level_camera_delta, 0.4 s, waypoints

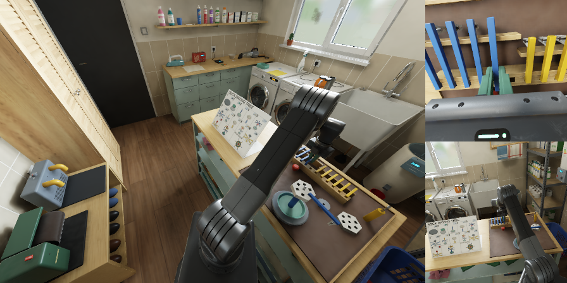R 554 639 541, 0 100 0, 47 0 -88, 9. Base. Camera 712, 0 68 74, 100 0 0

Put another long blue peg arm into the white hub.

R467423472500476500491 B500500500
